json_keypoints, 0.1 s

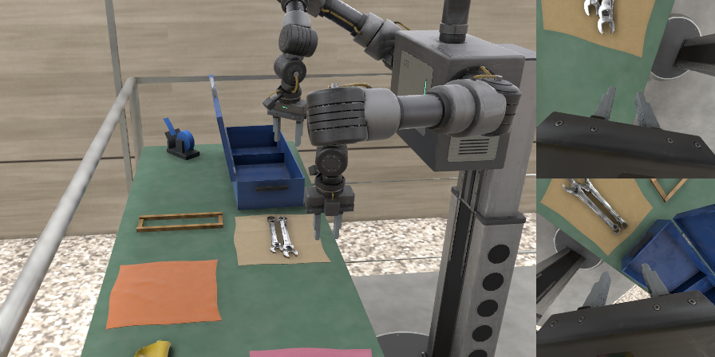R 424 -168 250, 0 -9 -100, 83 -56 5, 55. L 375 166 127, 0 -7 -100, -100 0 0, 36. Base. Camera 637 1274 786, -10 -91 -41, -99 11 0
{"right": {"points": [424.4, -157.0, 369.2, 393.4, -146.6, 247.8, 455.5, -188.7, 251.6]}, "left": {"points": [375.4, 174.3, 247.2, 347.3, 165.9, 127.5, 402.8, 165.9, 127.4]}, "base": [0.0, 0.0, 0.000]}

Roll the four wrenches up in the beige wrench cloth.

{"right": {"points": [413.1, -137.9, 337.9, 381.5, -135.0, 217.0, 444.7, -165.3, 220.1]}, "left": {"points": [376.6, 149.1, 243.1, 348.8, 141.7, 123.3, 404.3, 141.7, 123.3]}}
